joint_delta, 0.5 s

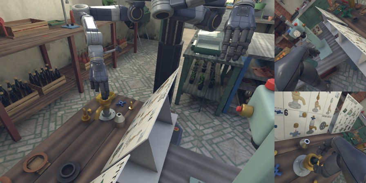R joints 48 87 -102 92 82 -42 7, 542 -139 139, 0 0 -100, 77 64 0, 33, tips 15 23 124, 24 71 125, 6 71 125, -10 40 66, -22 40 59. L joints -36 105 60 114 -79 -104 -75, 422 293 374, 0 0 -100, -100 0 0, 96, tips 15 12 123, 21 -106 124, 4 -106 125, -13 -107 122, -28 -104 102. Torso joints 609. Base. Camera 1022 224 546, -76 -32 -56, -41 91 4

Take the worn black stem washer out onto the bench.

R498484489494482511501491t500505500i500496500m500495500r500500499l500500500 B500500500
